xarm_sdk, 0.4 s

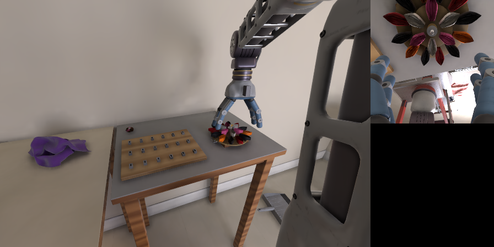R 713 -168 94, -15 4 -99, -24 -97 -1, 126, tips 18 -74 147, 18 74 147, -18 73 147, -18 -73 147. Base. Head -19 28. Camera 327 160 344, 83 -29 -47, -33 -94 0
arm.set_servo_cartesian([713.1, -167.9, 94.2, -179.7, 9.1, -13.8])
arm.set_gripper_position(850)
arm.move_thumb(18.2, -74.0, 146.9)
arm.move_index(18.4, 73.5, 146.9)
arm.move_middle(-18.4, 73.3, 146.7)
arm.move_ring(-18.4, -73.2, 147.0)
base.move(0.0, 0.0, 0.0)
head.move(-19.1, 28.0)

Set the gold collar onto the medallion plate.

arm.set_servo_cartesian([738.0, -186.4, 97.8, -180.4, 7.3, 14.7])
arm.set_gripper_position(687)
arm.move_thumb(18.2, -57.4, 146.1)
arm.move_index(18.4, 58.6, 146.3)
arm.move_middle(-18.4, 58.2, 146.0)
arm.move_ring(-18.4, -58.2, 146.3)
